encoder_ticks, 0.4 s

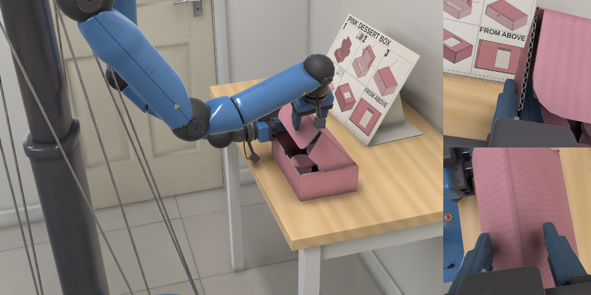R joints -21 24 82 30 -97 -79, 535 73 184, -4 51 -86, 96 25 10, 58. L joints -17 -13 79 -122 -40 131, 513 211 112, 96 28 0, 28 -96 3, 6. Torso joints 832. Base. Camera 378 -1392 966, -4 86 -50, 100 2 -6
1813,2324,2986,2386,950,1147,58,1854,1899,2948,661,1589,3536,6,832,0,0,2048

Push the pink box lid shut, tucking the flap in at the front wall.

1808,2280,3018,2365,1090,1067,54,1855,1899,2951,669,1592,3528,0,832,0,0,2048
